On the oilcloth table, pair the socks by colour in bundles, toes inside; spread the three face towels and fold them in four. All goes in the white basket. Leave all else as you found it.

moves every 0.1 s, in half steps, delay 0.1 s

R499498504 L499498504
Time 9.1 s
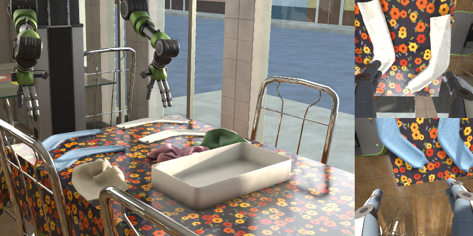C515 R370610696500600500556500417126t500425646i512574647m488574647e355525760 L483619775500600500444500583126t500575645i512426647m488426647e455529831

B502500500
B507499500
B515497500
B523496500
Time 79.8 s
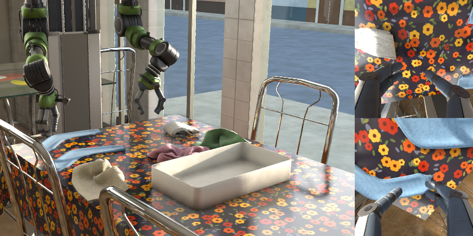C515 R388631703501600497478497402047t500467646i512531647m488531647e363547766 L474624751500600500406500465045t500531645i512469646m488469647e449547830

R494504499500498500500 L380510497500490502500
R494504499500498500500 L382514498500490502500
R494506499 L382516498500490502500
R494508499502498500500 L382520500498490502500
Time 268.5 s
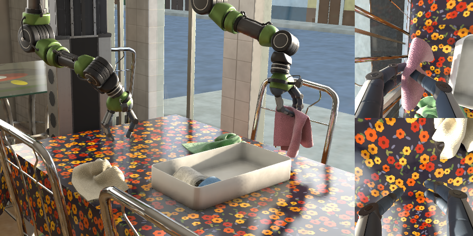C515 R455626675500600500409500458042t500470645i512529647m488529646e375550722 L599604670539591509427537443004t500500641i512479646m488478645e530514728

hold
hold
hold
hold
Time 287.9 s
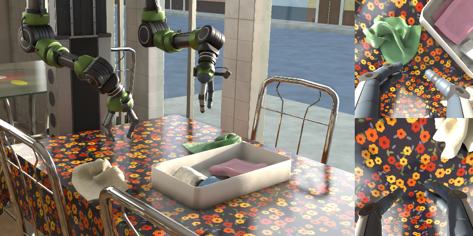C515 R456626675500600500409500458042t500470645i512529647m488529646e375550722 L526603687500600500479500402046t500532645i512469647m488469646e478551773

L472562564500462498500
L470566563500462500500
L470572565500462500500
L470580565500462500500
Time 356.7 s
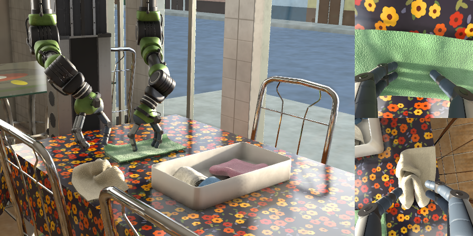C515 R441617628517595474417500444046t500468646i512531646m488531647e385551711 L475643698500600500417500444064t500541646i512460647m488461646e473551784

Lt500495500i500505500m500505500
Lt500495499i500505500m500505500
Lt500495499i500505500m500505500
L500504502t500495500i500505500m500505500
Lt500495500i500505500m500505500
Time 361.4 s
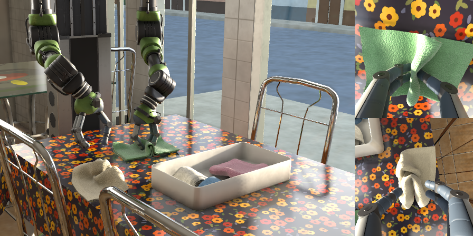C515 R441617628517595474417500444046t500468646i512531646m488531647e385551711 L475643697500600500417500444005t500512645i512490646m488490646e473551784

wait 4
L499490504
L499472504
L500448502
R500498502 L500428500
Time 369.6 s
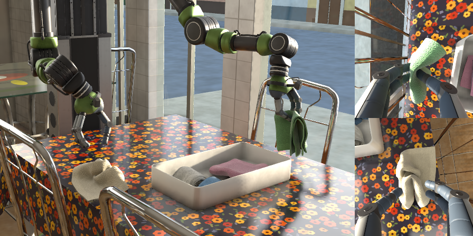C515 R441617628517595474417500444046t500468646i512531646m488531647e384572712 L599606670541591508427538443004t500511644i512489646m488490646e524543733

Re504552489 Le503548496
R500500502e505550487 Le503546496
Re505550487 Le503544495
Re505550485 Le505544495
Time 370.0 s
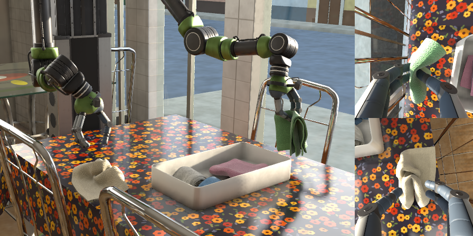C515 R441617628517595474417500444046t500468646i512531646m488531647e385581711 L599606670541591508427538443004t500511644i512489646m488490646e524552733

Re508548483 Le505542495
Re507544485 L498498500e505536495
Re505536485 Le505530495
R498500500e505530487 Le505524495
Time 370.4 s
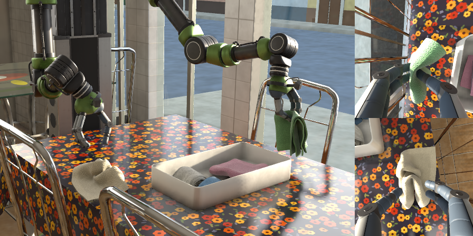C515 R441617628517595474417500444046t500468646i512531646m488531647e386589709 L599606670541591508427538443004t500511644i512489646m488490646e525560733

R498500500e504524489 Le505520497
Re504520491 L498500502
hold
hold
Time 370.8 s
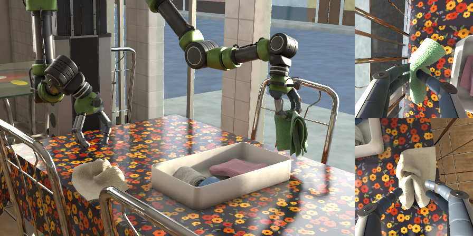C515 R441617627517595474417500444046t500468646i512531646m488531647e386594707 L599606669541591508427538443004t500511644i512489646m488490646e526565732

hold
hold
hold
L500508500505500503500
L500516500511498508500
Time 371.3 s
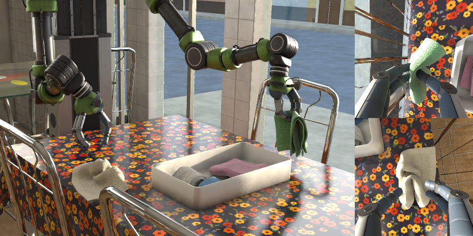C515 R441617628517595474417500444046t500468646i512531646m488531647e386595707 L599606670541591508427538443004t500511644i512489646m488490646e526565732

L499528496518498514500
L495536493521498517500
L486540487518500512500
L477536483511500504500
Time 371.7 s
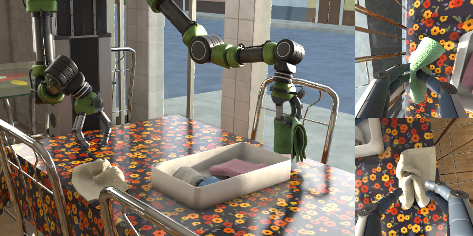C515 R441617627517595474417500444046t500468646i512531646m488531647e387595707 L599612669533593518424538446004t500511644i512489646m488490646e529558728

L465528480506500499500
L459520479505500495500
L456514476503500495500
L457512473504500493500
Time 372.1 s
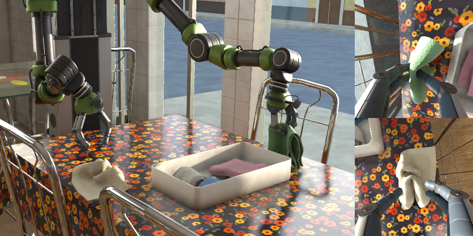C515 R441617628517595474417500444046t500468646i512531646m488531647e386595707 L593617665533591523425540448004t500511644i512489646m488490646e528556724

L459510473504500493500
L459510473504500493500
L456510474503500495500
L456508474503500495500
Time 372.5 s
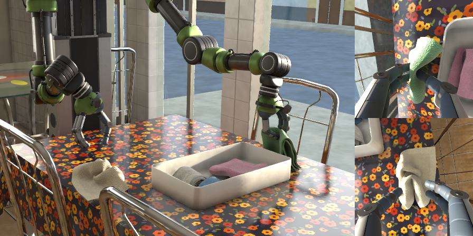C515 R441617627517595474417500444046t500468646i512531646m488531647e386595707 L586619660537590525426545449004t500511644i512489646m488489646e523558721

L457508473503500495500
L459506473503500495500
L460506475
L464504478503500496500
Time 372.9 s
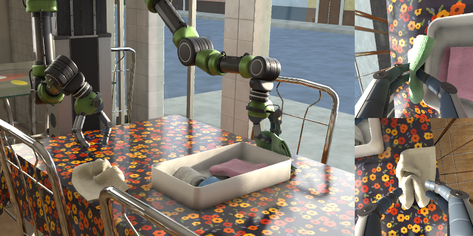C515 R441617627517595474417500444046t500468646i512531646m488531647e386595707 L578621655540588527428548450004t500510644i512489646m488489646e518560718

L469504483
L476500487
L485500493500500498500
L494498499
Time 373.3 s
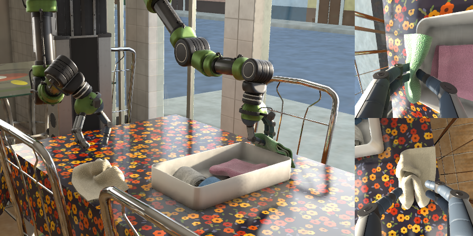C515 R441617627517595474417500444046t500468646i512531646m488531647e386595707 L574621652541587528428549451004t500510644i512489646m488489646e516560717

hold
hold
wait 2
L497498504
hold
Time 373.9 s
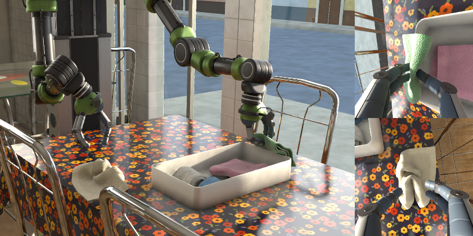C515 R441617627517595474417500444046t500468646i512531646m488531647e386595707 L574621652541587528429550451004t500510644i512489646m488489646e515560717

hold
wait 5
L494500499
L489502496
L480508490
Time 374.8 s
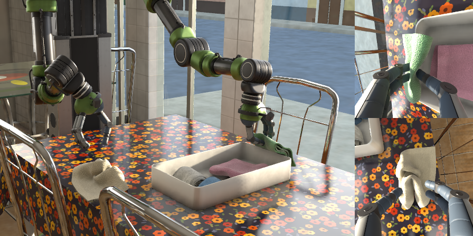C515 R441617627517595474417500444046t500468646i512531646m488531647e386595707 L574621652541587528429550451004t500510644i512489646m488489646e515560717

L474510486
L471514484500502500500
L471512484
L471514484
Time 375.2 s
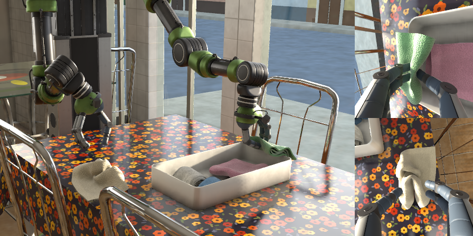C515 R441617627517595474417500444046t500468646i512531646m488531647e386595707 L570623649541587528429550451004t500510644i512489646m488489646e513560716

L471514484
L471514484500500502500
L470514486499500504500
L470514486497500505500
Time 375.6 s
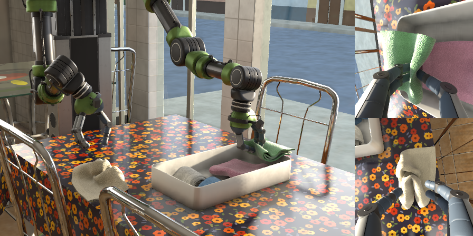C515 R441617627517595474417500444046t500468646i512531646m488531647e386595707 L565626646541587528428550451004t500510644i512489646m488489646e511559714

L470514486494500507500
L470514486494500507500
L472514486494500509500
L472512486491500512500
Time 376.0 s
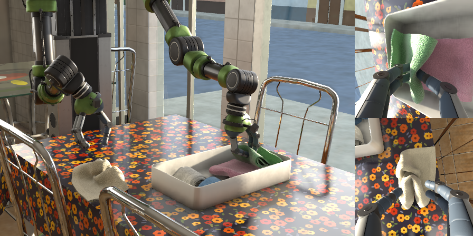C515 R441617627517595474417500444046t500468646i512531646m488531647e386595707 L560629643538589526427546450004t500510644i512489646m488489646e510558712

L472510486489500514500
L470510486488500516500
L472510486488500518500
L474508486488500518500
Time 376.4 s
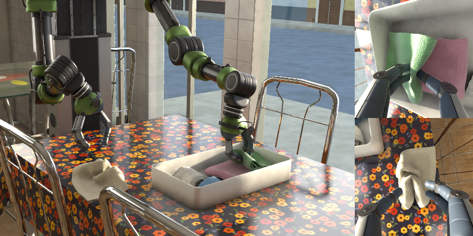C515 R441617627517595474417500444046t500468646i512531646m488531647e386595707 L555631640531593521423538448004t500511644i512489646m488489646e510558712

L476508487488500516500
L480506490491500512500
L485504493494500509500
L490500498
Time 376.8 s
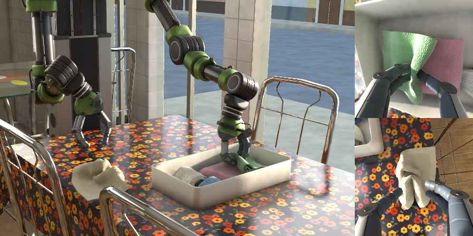C515 R441617627517595474417500444046t500468646i512531646m488531647e386595707 L551633637522596515420527446004t500511644i512489646m488490646e511558712

L494500501497500504500
hold
hold
L500498502
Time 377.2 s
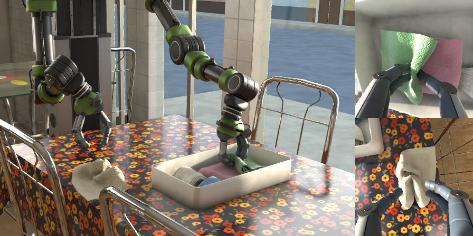C515 R441617627517595474417500444046t500468646i512531646m488531647e386595707 L550634636520597514420524446004t500511645i512489646m488490646e511557712

hold
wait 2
L498498502t500477487i500518492m500518492
L496498501t500492495i500504497m500504497
L494498499t500516501i500482501m500482501
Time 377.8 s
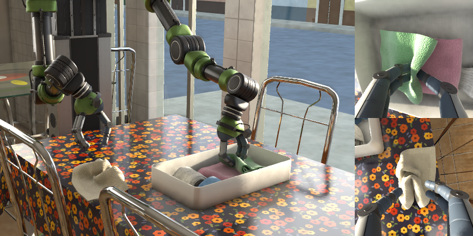C515 R441617627517595474417500444046t500468646i512531646m488531647e386595707 L549634636520597514420524446005t500512645i512489646m488489646e511557712

L492496498t500529501i500475501m500475501
L492496498t500531501i500470501m500470501
L494496499t500520500i500480500m500480500
L494498501t500507500i500491500m500490500
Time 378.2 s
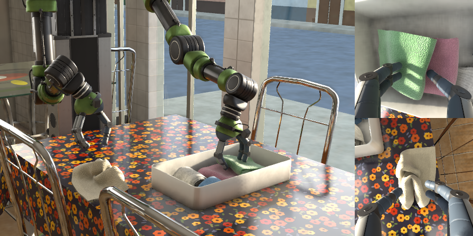C515 R441617627517595474417500444046t500468646i512531646m488531647e386595707 L548634635520597514420524446058t500539646i512464647m488464647e511557712

L494496501m500498500
L494496501t500499500
L494496499
L494498499
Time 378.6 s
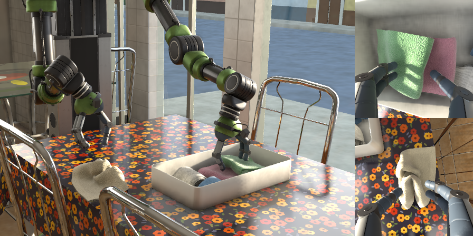C515 R441617627517595474417500444046t500468646i512531646m488531647e386595707 L548633635520597514420524446066t500542646i512459647m488459647e510557712

L494498499
L492498498
hold
L494496501
